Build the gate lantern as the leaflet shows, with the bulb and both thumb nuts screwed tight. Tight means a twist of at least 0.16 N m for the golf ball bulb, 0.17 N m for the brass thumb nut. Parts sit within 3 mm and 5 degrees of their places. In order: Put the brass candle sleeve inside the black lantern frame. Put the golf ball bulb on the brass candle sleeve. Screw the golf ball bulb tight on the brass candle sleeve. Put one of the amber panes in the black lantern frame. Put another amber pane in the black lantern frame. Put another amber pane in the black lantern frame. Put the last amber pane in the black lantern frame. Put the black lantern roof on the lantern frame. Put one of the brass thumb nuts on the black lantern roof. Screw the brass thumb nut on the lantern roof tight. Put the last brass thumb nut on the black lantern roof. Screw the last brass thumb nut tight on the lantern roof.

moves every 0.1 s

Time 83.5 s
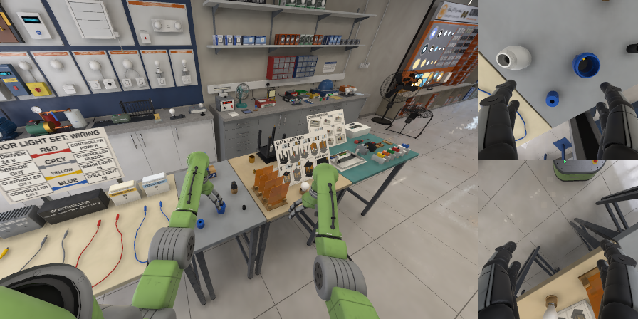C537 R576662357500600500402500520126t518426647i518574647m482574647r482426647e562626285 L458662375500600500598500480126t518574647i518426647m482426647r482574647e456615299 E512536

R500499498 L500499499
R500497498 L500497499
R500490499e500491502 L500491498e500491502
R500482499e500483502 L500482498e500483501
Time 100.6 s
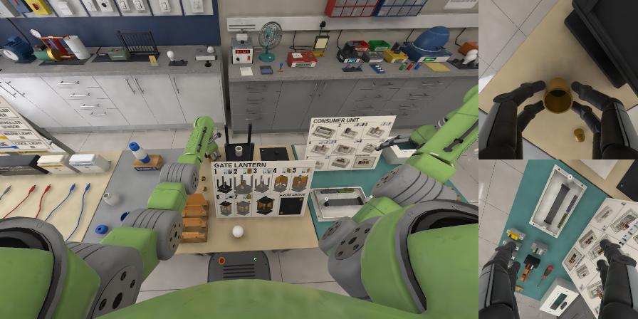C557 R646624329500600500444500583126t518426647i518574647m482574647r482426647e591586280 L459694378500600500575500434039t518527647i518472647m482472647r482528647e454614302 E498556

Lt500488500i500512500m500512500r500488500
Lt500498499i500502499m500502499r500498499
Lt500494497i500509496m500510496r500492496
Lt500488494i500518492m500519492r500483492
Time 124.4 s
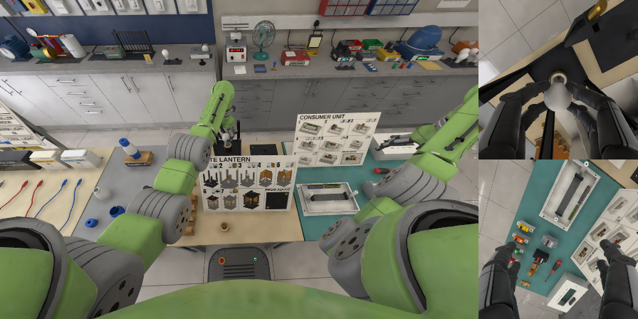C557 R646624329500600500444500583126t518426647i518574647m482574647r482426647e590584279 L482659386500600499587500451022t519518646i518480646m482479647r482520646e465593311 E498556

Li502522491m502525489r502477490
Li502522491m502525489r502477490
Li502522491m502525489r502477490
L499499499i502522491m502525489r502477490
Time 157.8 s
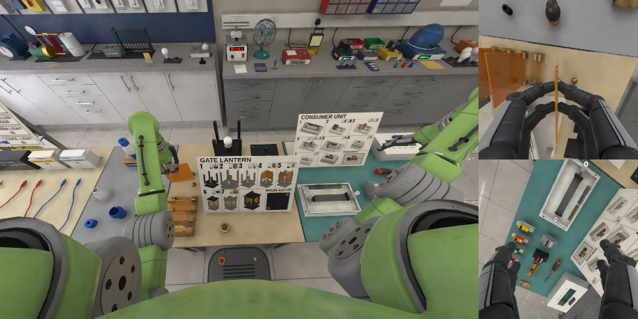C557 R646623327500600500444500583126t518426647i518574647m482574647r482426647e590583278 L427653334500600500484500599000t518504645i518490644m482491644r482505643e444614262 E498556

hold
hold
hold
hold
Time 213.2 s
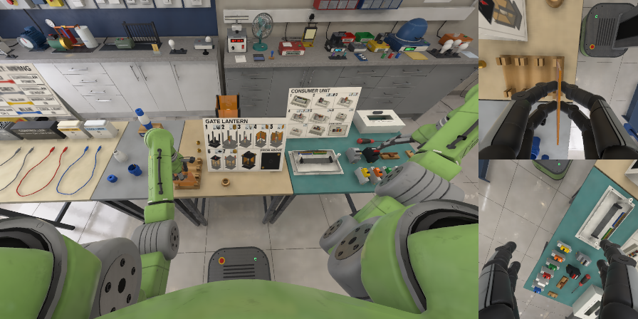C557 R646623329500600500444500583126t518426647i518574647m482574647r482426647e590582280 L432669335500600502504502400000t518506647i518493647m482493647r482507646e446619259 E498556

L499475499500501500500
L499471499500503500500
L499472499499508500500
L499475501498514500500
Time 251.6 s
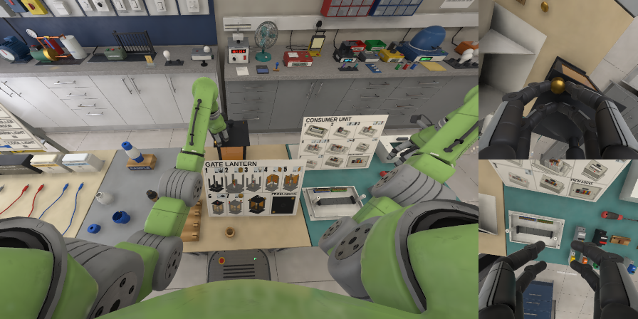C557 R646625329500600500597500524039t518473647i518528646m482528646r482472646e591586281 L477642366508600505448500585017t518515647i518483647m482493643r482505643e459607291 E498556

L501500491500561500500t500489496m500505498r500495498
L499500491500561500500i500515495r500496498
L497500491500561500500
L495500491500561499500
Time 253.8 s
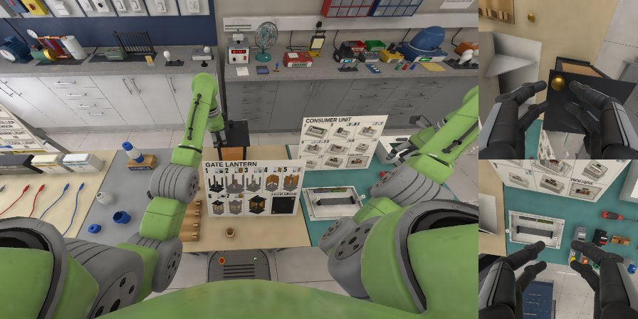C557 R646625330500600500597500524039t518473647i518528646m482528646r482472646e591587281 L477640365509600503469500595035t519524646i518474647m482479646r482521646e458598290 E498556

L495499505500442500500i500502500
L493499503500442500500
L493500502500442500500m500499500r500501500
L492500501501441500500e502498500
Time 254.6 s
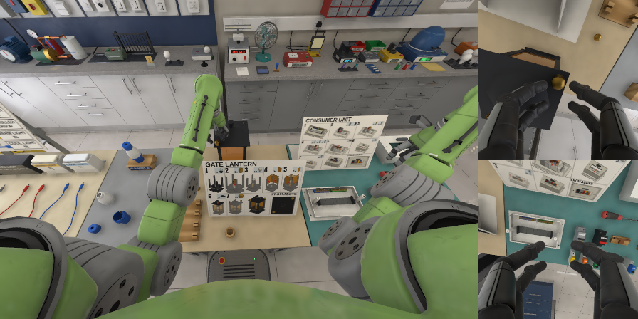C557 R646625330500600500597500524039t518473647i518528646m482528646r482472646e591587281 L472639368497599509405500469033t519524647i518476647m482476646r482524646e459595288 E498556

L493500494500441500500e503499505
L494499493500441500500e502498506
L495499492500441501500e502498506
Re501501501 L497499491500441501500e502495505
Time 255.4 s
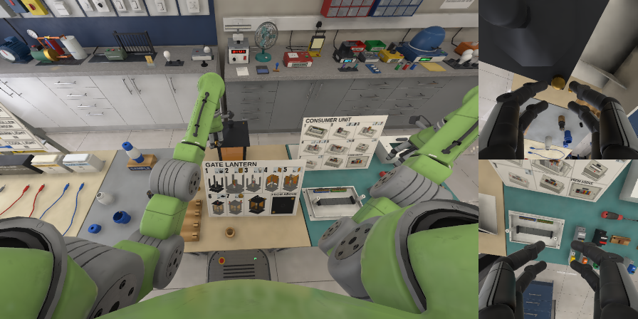C557 R646625330500600500597500524039t518473647i518528646m482528646r482472646e591588281 L470640362491599494551500414033t519524647i518476647m482476646r482524646e460593291 E498556

Re501502502 L504504493500441500500e499499504
L505507494500441500500e499501503
Re501502502 L506508496500445500500e499499502
Re501503502 L503507497500465500500e499499501
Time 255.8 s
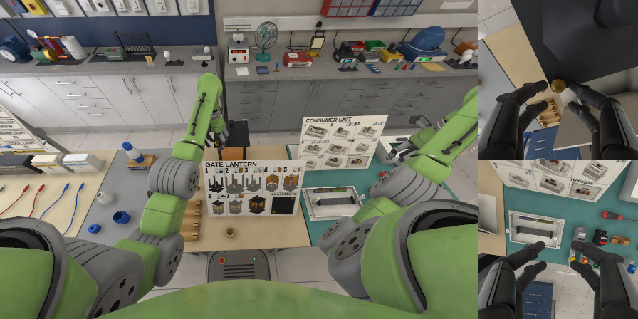C557 R646625330500600500597500524039t518473647i518528646m482528646r482472646e592588281 L472643360498599489598500479033t519524647i518476647m482476646r482524646e460593291 E498556

L500502498500486500500e500499501
hold
hold
hold
hold
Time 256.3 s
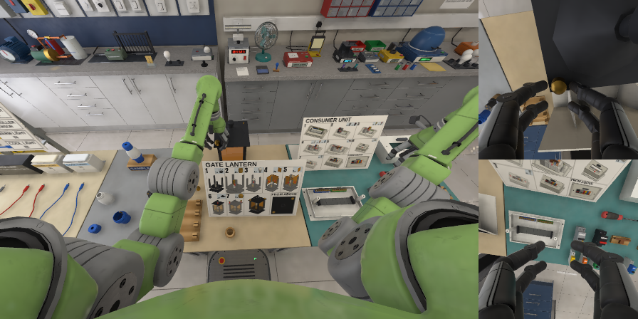C557 R646625330500600500597500524039t518473647i518528646m482528646r482472646e592589281 L473643360499599489600500491033t519524647i518476647m482476646r482524646e459593291 E498556

L499498498t500494500i500506500m500505500r500495500
L499497498i500511500m500511500r500489500
Lt500494500i500506500
L499499498500504500500t500494500i500506500m500505500r500495500
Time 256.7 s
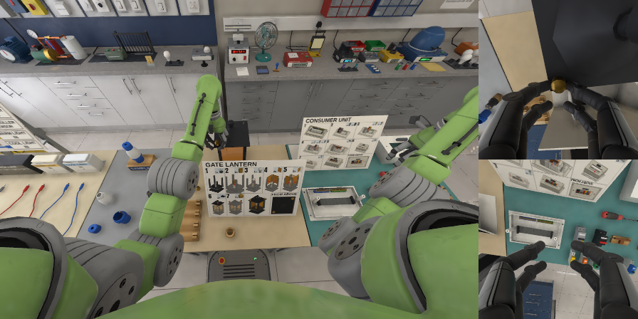C557 R646625330500600500597500524039t518473647i518528646m482528646r482472646e592589281 L473643359499599489600500491020t519519647i518482647m482485646r482515647e459592291 E498556

L496499499500524500500t500494498i500508497m500505498r500494498
Re500494500 L493499501500545500500t500485493i500523490m500518491r500482491
L492500502500557500500t499478488i500534481m500529484r500471484
L493499503500559500500t499480490i500531484m500522488r500478488e503512502
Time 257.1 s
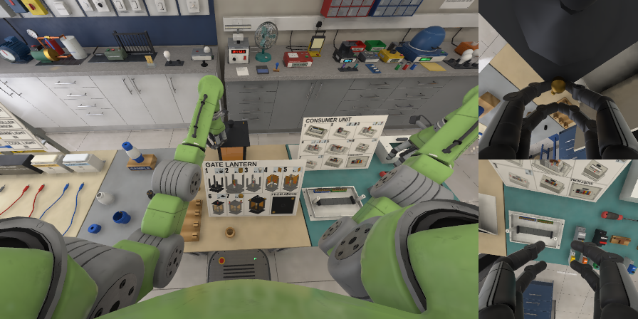C557 R646625330500600500597500524039t518473647i518528646m482528646r482472646e591587281 L470643360492599491574500433016t519516646i518484646m482495642r482505642e460596291 E498556

L495499505500559500500t500480491i500530485m500516492r500483492e502506499
L496498506500559500500t500481492i500529486r500484492e502503498
L498498506500559500500e501505497
L500499506500560500500t500482492m500515492r500485492
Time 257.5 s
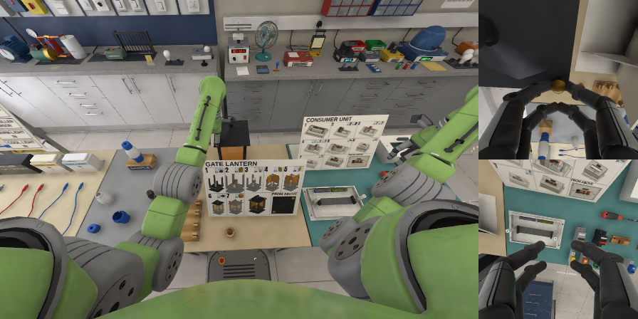C557 R646624329500600500597500524039t518473647i518528646m482528646r482472646e592586281 L469641364488599500500500400016t519516646i518484647m482495642r482505642e461597290 E498556

L502499506500560499500i500527487m500514493r500486493
L503499505500560499500t500484493i500526488m500513494r500487494
L504499504500560500500m500512494r500488494
L506499503500559500500i500525489r500489494
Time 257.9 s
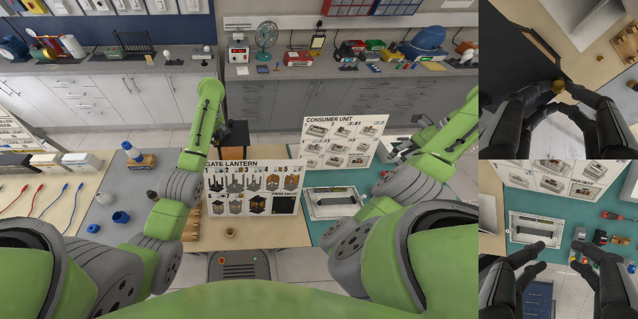C557 R646624329500600500597500524039t518473647i518528646m482528646r482472646e592586280 L470641366491599508431500427016t518516646i518483647m482494643r482505643e461604289 E498556

L507499501500559500500t500485494i500524490m500511495r500489495
L507499499500559499500r500490495
L507499498499560500500t500485494i500523490m500510495e498504501
L507499496499560500500t500486494i500522490r500491495e498500502
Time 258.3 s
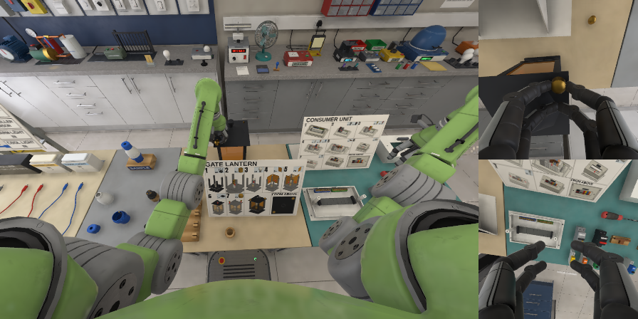C557 R646624329500600500597500524039t518473647i518528646m482528646r482472646e591587280 L474642368501599511401499514017t518516647i518484647m482494643r482505643e460609290 E498556

L507499494500560500500i500522491m500509496r500491496e498498502
L506499493500559500500i500521491m500508496r500492496e498498503
L504499492499559500500t500486494
L503499491499559500500
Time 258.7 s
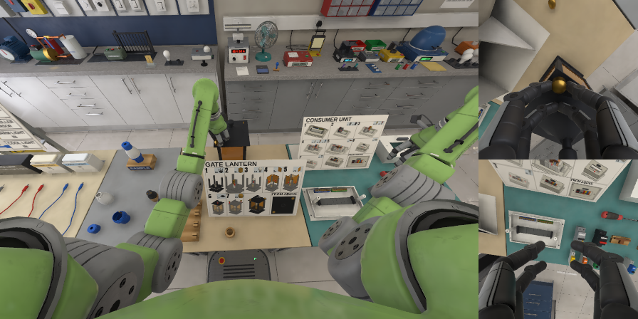C557 R646625329500600500597500524039t518473647i518528646m482528646r482472646e591587280 L477642366509599507445499584017t518517647i518484647m482494643r482506643e459609290 E498556

L501499490500559500500i499520491
L500499490500559500500i499520491m500509496
L498499490499559500500
L496499490499560500500
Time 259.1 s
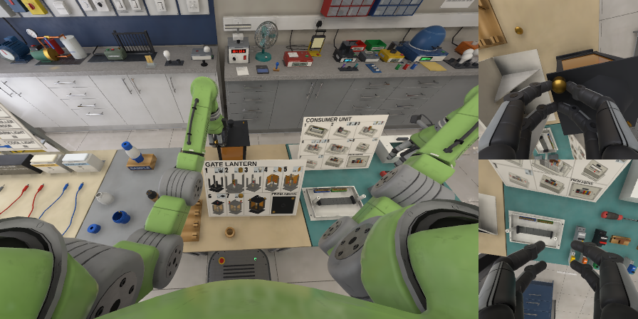C557 R646624329500600500597500524039t518473647i518528646m482528646r482472646e591587281 L478642362510599497527500596017t518517647i518485647m482494643r482506643e459608292 E498556

L495499491500559500500
L494499492500555500500t500485494i499521491r500491496
L495499495500536500500
hold
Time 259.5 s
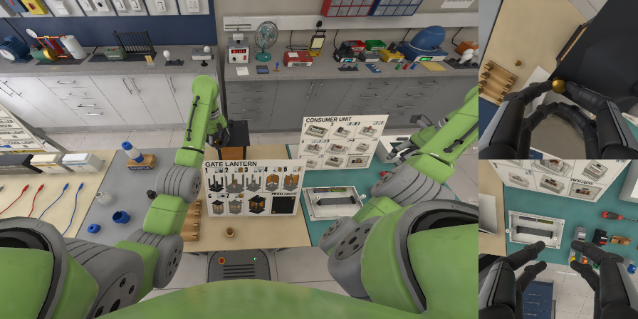C557 R646624330500600500597500524039t518473647i518528646m482528646r482472646e591587281 L476642360507599492579500562017t518517647i518484647m482494643r482506643e459603292 E498556

hold
Li499521491
Lt500488496i499516494m500507497r500493497
Lt500496499i500506498m500502499r500498499
L499499498500499500500t500501500i500499500m500499500r500501500
Re501501501 L499499498500498500500t500501500i500499500m500499500r500501500e500495501
L500499499500494500500t500502500i500498500m500498500r500502500
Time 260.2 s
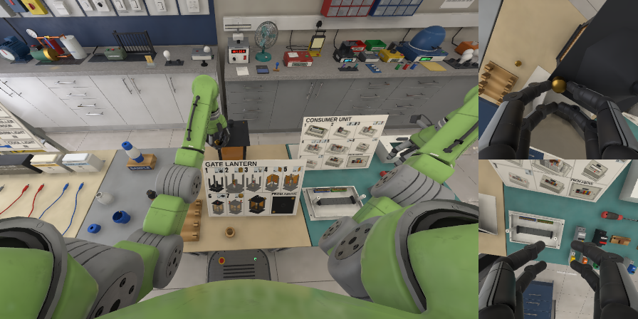C557 R646625330500600500597500524039t518473647i518528646m482528646r482472646e591587281 L476642360507599492578500562020t518519647i518483647m482493643r482507643e459602292 E498556

L501495501500476500500t500502500i500498500m500498500r500502500
L503492503500455500500t500505500i500495500m500492501r500508501
L503490505500444499500t500506499i500493499m500487502r500513502
L502493506500442499500t500504499i500495499m500487502r500513502
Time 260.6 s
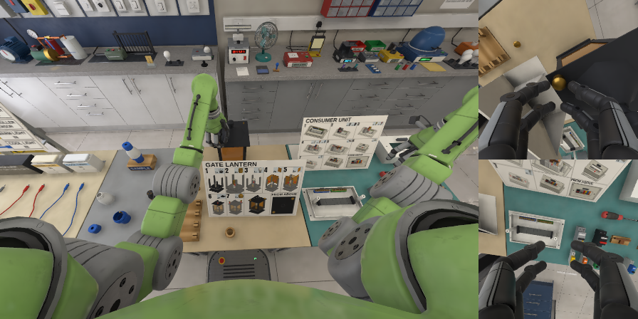C557 R646625330500600500597500524039t518473647i518528646m482528646r482472646e591588281 L477641362510599496535500594029t518523647i518479647m482486644r482514644e459600291 E498556

L499496506500441500500t500501500i500497500m500490502r500510502
L498498506501441500500
L497499506501442500500m500497501r500503501
L495499506500442500500
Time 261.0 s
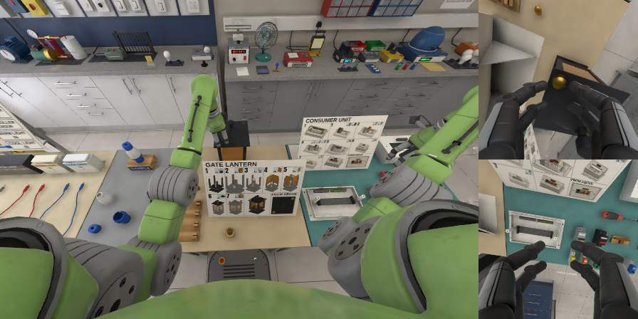C557 R646625330500600500597500524039t518473647i518528646m482528646r482472646e591588281 L477640366510599506453499588033t518525647i518475647m482477646r482523646e458598288 E498556

L493500504500442500500
L493499503500442500500
L492499502500441500500r500501500e503498500
L491499500500441500500e503500502
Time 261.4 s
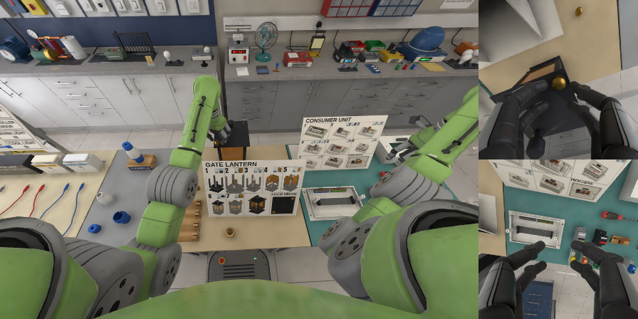C557 R646625330500600500597500524039t518473647i518528646m482528646r482472646e591587281 L474639368502599511403500524033t518525647i518475647m482476646r482524646e459595287 E498556

L491500498500441500500e503501503
L492498497501442500500e503498504
L492499496501442500500e503499505
L492499494500441500500e503497506
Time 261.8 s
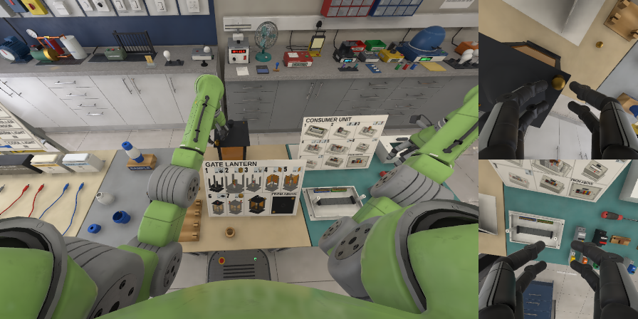C557 R646625330500600500597500524039t518473647i518528646m482528646r482472646e591587281 L471639367493599509417500444033t518525647i518475647m482476646r482525646e460595287 E498556

L494500492500441500500e502496506
L495500492500441500500e502497507
Re501501501 L496500491500441500500e501496506
Re501502501 L498499491500441500500e501495506
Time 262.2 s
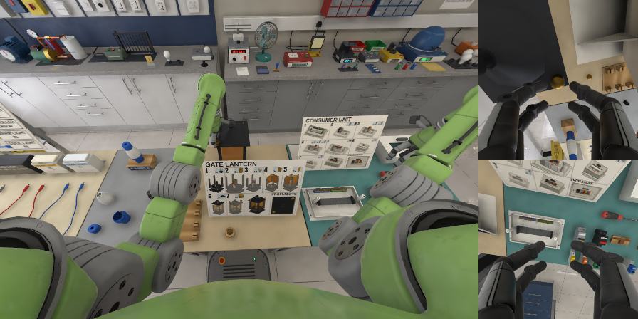C557 R646625330500600500597500524039t518473647i518528646m482528646r482472646e591588281 L469640364489599501487500401033t518525647i518475647m482476646r482525646e460594289 E498556

Re501502502 L500499491501441500500e501495505
L501500491501441500500e500498506
L503501492500442500500e499499506
Re501501501 L504504493500442499500e499499504
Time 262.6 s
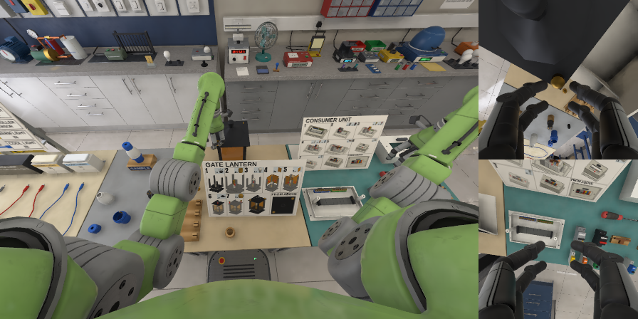C557 R646625330500600500597500524039t518473647i518528646m482528646r482472646e592588281 L470640361491599493565500424033t518525647i518475647m482476646r482525646e460593291 E498556

L505507494500441500500e498500503
L505509495500445500500
L504506496500464500500
hold
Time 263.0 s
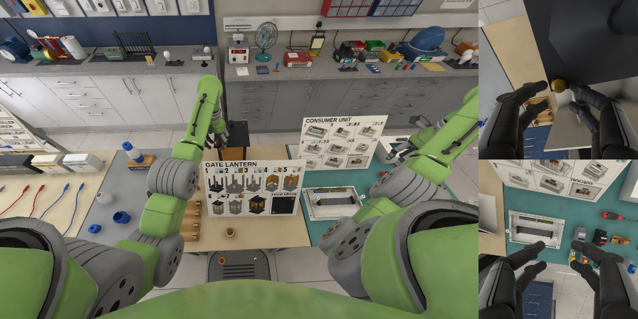C557 R646625330500600500597500524039t518473647i518528646m482528646r482472646e592589281 L473643359498599489599500486033t518525647i518475647m482476646r482525646e460592291 E498556

hold
hold
L499499499t500496499i500503499m500502500r500498500
L499499500t500494499i500509499m500507500r500492500
Lt500494500i500511500m500510501r500489501
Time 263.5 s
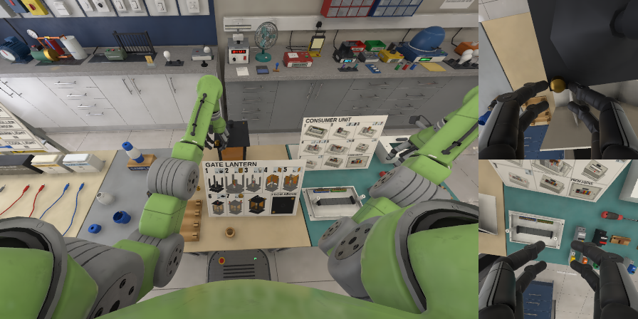C557 R646625330500600500597500524039t518473647i518528646m482528646r482472646e592589281 L473643359498599489599500488028t518521646i518478646m482478646r482523646e460592291 E498556

L498499499500503500500t500496500i500504500m500504500r500495500
Re501497500 L495499500501523500500t500496500i500499500m500505500r500495500
L493500501501545500500t500499499i500502499m500502499r500498499
L493500502500557500500t500489496i500517494m500516494r500484494
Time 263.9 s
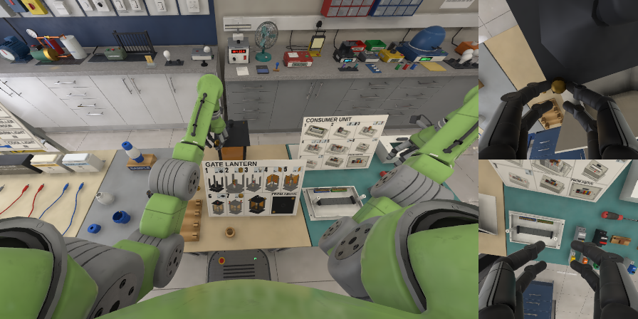C557 R646625330499600500597500524039t518473647i518528646m482528646r482472646e591587281 L472642360495599491590500457021t518518647i518481647m482485646r482515647e460594291 E498556

L493499503500559500500t500479490i500531485m500528485r500471485e502509501
L494499504500559500500t500473486i500540477m500535478r500465478e502506498
Re501500502 L495499505500559500500t500475487i500538478m500525484r500474483e501506498
L497499506500559500500t500476488i500536480m500524486r500476485
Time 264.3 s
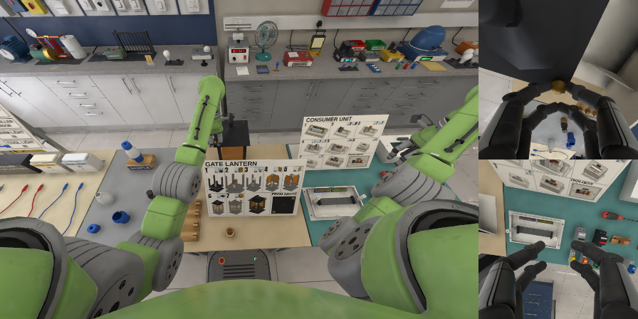C557 R646624329500600500597500524039t518473647i518528646m482528646r482472646e591586281 L469642362490599496538500408017t518516646i518483646m482495642r482505642e461597290 E498556

L499499506500559500500t500478490i500534482m500522488r500478487
L501498506500559500500m500521488
L502499505500559500500t500479490i500533483m500521488r500479488
L504499504500559500500t500479491i500532484m500520489r500480489
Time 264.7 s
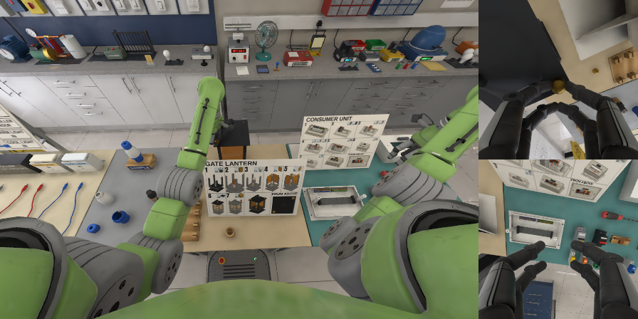C557 R646624329500600500597500524039t518473647i518528646m482528646r482472646e591586281 L470641366491599506447500415017t518516646i518484646m482495642r482505643e461604290 E498556

L505499503500560500500t500480491i500531484m500519489r500481489
L506499502500560500500t500481491i500530485m500518490
L506499500500559500500t500481492r500482490e498505501
L506499499500559500500i500529486m500517491
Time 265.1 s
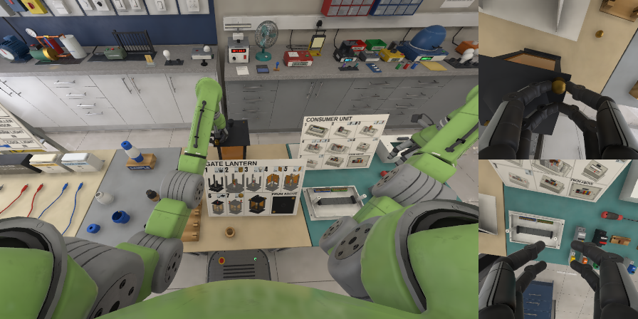C557 R646624329500600500597500524039t518473647i518528646m482528646r482472646e591586280 L473642368498599511401500484017t518516646i518484646m482495642r482505643e460609290 E498556

L507499497500559500500t500482492r500483491
Re501502502 L506499495500559500500m500516492e498498502
L505499494500559500500i500527487r500484491
L504499493500559500500
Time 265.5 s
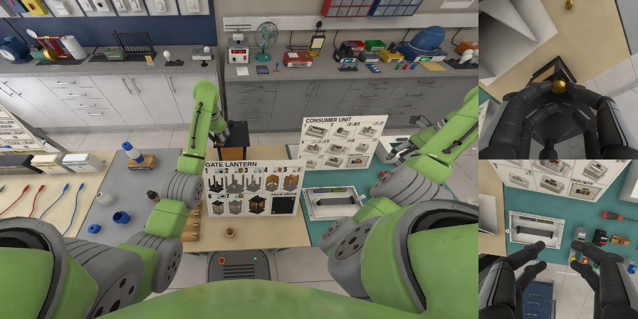C557 R646625329499600500597500524039t518473647i518528646m482528646r482472646e591588281 L476643367507599509422500563017t518517646i518484646m482495643r482505643e459610290 E498556

L503499492500559500500t500483493i500526488m500515492r500484492
L502499491500559500500r500485492
L500499491500559500500
L498499491500558500500m500514493
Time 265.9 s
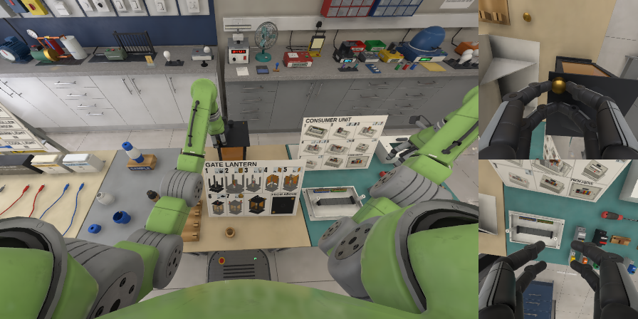C557 R646625330499600500597500524039t518473647i518528646m482528646r482472646e591588281 L478643364511599502486500599017t518517646i518484646m482495643r482505643e459610292 E498556

L497499491500558500500
L496499491500559500500t501484493i500525489r500486493
L495499492500555500500
L496499495500536500500
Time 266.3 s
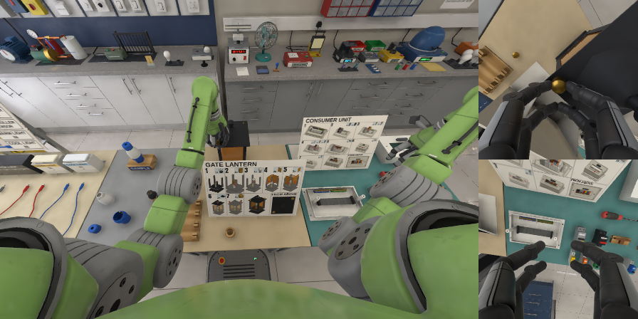C557 R646625330500600500597500524039t518473647i518528646m482528646r482472646e591588281 L476643361508599493570500571017t519517646i518484646m482495643r482505643e459605293 E498556

hold
Lt499486494i500521491m500510495r500489495
Lt499491497i500514495m500503499r500496499
Lt500495498i500509497m500501500r500499500
